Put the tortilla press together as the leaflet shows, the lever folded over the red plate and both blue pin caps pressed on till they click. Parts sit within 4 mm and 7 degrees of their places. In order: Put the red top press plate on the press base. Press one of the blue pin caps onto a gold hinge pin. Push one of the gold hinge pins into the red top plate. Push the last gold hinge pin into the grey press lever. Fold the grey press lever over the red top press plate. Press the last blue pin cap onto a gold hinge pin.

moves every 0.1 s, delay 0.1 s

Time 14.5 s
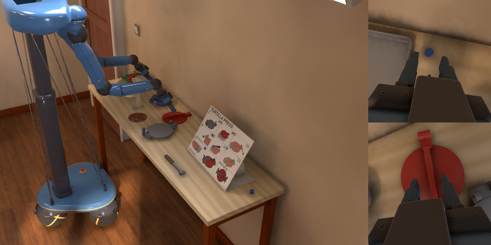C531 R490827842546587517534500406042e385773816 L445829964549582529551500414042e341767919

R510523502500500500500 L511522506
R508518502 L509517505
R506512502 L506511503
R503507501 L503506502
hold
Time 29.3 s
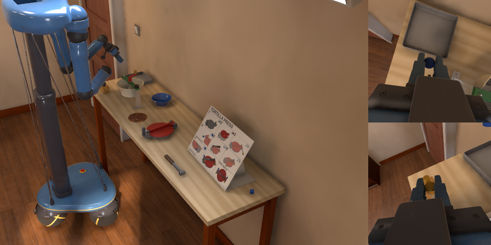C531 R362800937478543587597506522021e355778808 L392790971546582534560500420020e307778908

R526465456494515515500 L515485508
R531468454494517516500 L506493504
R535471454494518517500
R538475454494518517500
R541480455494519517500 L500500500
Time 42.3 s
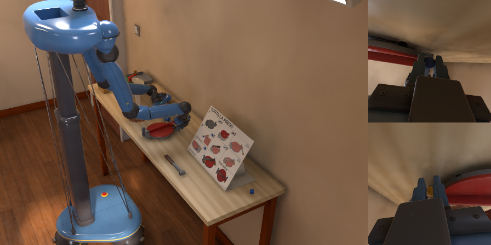C531 R500835798486588545420517442009e432775748 L481835824547558433581501558020e381774842

hold
hold
R498499502499500499500 L501500499
R496497504498500499500 L502500498500499500500
R496498504 L503500496
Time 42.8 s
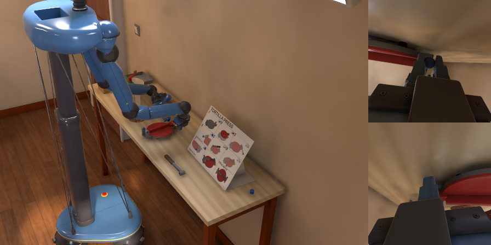C531 R500835799487589544421517442000e432775748 L481835824548558434581501559020e381774842

R497499504 L504500495
R498499502500500499500 L504499495
L503500495
R500500500500500500500 L503500496
L502500497
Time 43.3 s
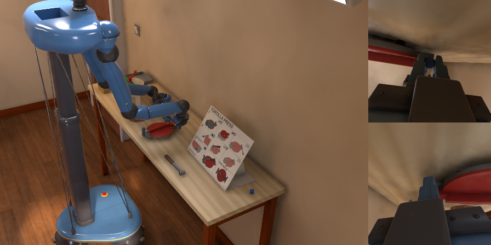C531 R499835800488589543421518442000e430775748 L483835821548558434581501559020e382774841

hold
hold
hold
L501499498
L503499495
R498500502 L504500495
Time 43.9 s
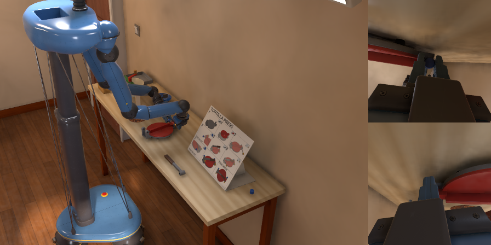C531 R499835800488589543421517442000e431775748 L484835820548558434581501559020e383774841

R497500503 L503500496
R496500505 L503499495
R495500506 L504499494
L504500494500500499500
L504500495
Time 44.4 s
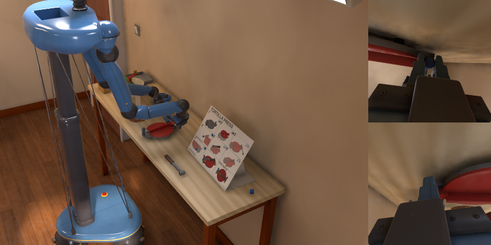C531 R499834800489590542420518442000e430775748 L485835819548558434580501559021e383773841

R497501503 L502500497
R499501500 L501500499
R502501497 L500500500
R504501494 L499500501
hold
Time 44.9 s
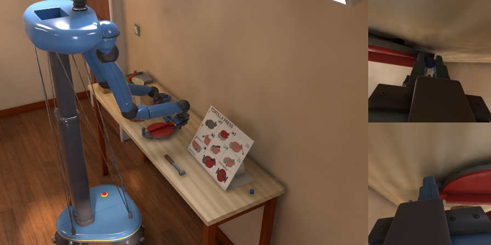C531 R499835799488589543421517442000e431775748 L485835820548558434581500559020e383773841

L499499501
hold
hold
L499500501
hold
L499500501500500500512
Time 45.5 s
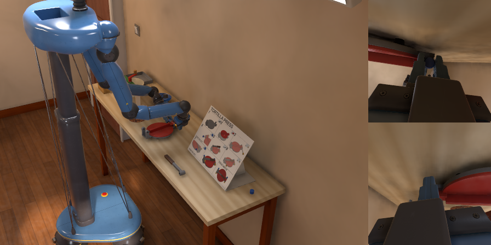C531 R500835798488589543421517442000e431775748 L484835820548558434581500559020e383774841

hold
hold
hold
hold
hold
R500496499 L499499501
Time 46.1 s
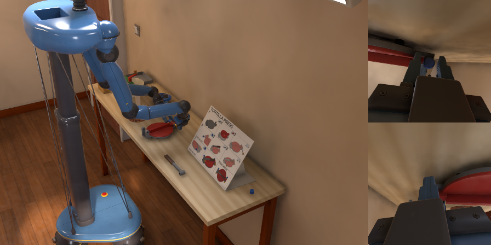C531 R500835798488589543421517442000e431775748 L484835820548558434580500559032e383774841

R500490498 L497498504
R500482499500498499540 L494492507
R500473503500495496540 L490484510501500500500
R499467511500490491540 L482480512507499501509
R498465522499483486540 L470480511514498503500
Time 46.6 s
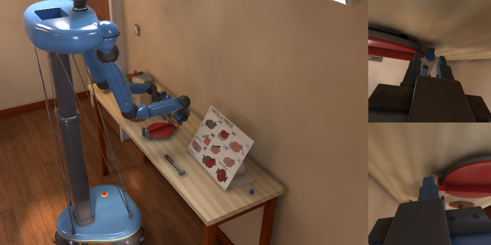C531 R500825799490590543425521438002e431775748 L481830824548559436580499560032e379775841

R497465531499477481533 L458484510522497505500
R497466536499473478500 L448490509530495507500
R497467539499472477500 L442494509535494508500
R497466540499471476500 L440494511536494508500
R497466540499471476500 L441494512535494508500
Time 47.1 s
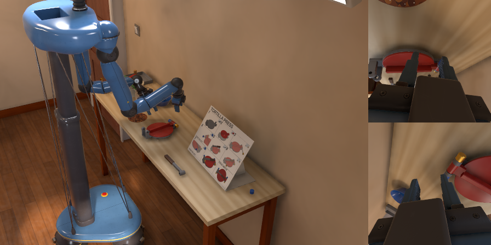C531 R498807817506591540474540412042e430775753 L454824829543588478577477560041e353778834

R498466541499472476500 L444493511534495508500
R498466542499472476500 L454493510528496506500
R497466542499472475500 L468495507520497504500
R497465543499473474500 L482497504512498503500
R497464543498473474500
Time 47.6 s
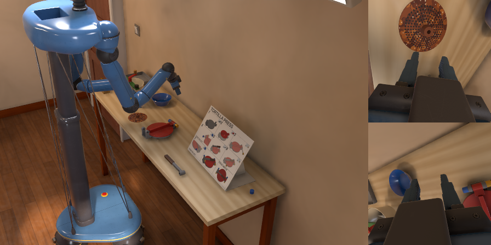C531 R497788840525585547541534416042e431773761 L430820834533590527576458550041e334776839

R497464541498474475500
R496466540498476476500
R496472534499481479500
R497480523500487485500
R499488512500493492500
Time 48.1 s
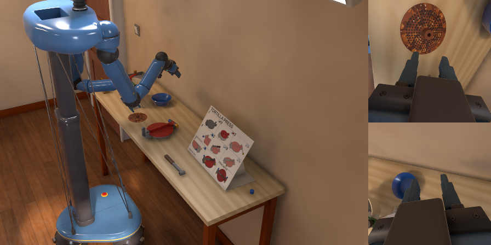C531 R495770861538572558582504442042e432770772 L429820834532590529576457549041e335776840

R500495505500497497500
hold
R500500499
hold
B500501503
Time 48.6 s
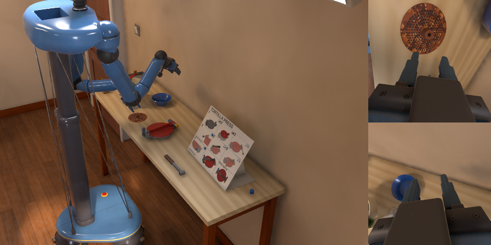C531 R494768863538571560584500446042e432769773 L429820834532590529576457549041e335776840

B499502510
B497504520
B495506531
B493508541
B492510551
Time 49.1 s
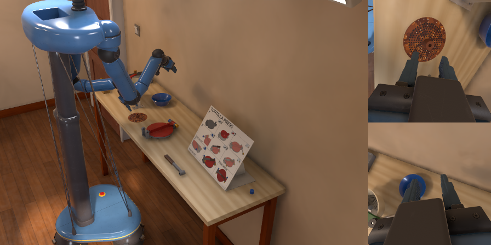C531 R486768873533571562588500453042e431769778 L423820839529590532572458555041e329776839

B491511559
B490512565
B489513570
B489514575
B488514578
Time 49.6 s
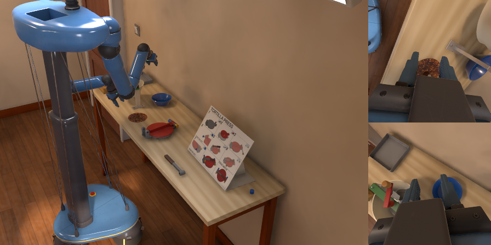C531 R450768903518571569597500475042e421769795 L398820854521590538557458571041e308776832

B488514578
B488514577
B488514575
B489514571
B490512566
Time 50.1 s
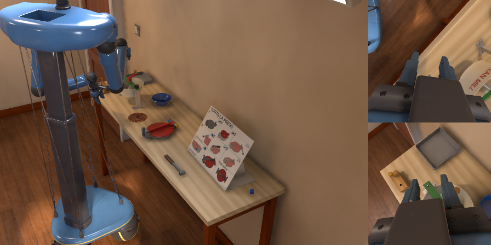C531 R400768925497571571600500504042e403769814 L364820863509590542533458584041e285776815

B491511559
B492510552
B494508542
B495506533
B497504522
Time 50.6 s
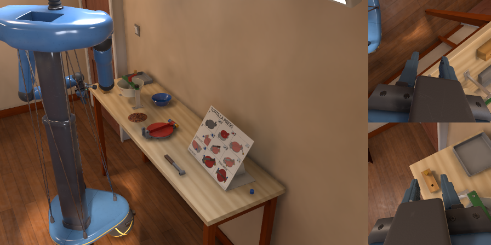C531 R363768931483571569597500524042e388769823 L340820863501590543516457589041e271776800

B498502511
L501500500
hold
hold
hold
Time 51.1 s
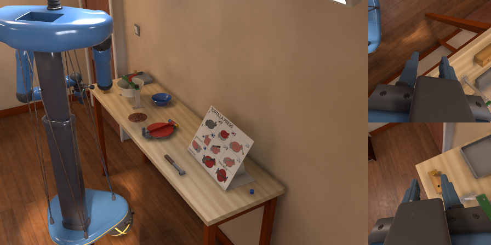C531 R358768931481571568596500527042e384769825 L337820863499590543513457589041e269776796

hold
R499501500500500500497
R499506502
R499514505500500500497
R498527510
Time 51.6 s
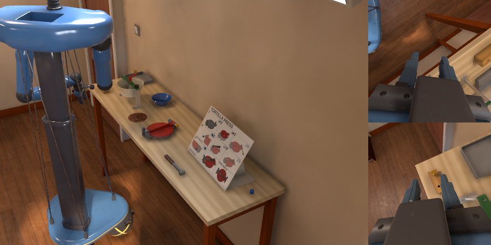C531 R358770932481571568596500527039e384769825 L337820863499590543513457589041e269776796

R497539515
R496546518
R495550519
R495548518
R496542515
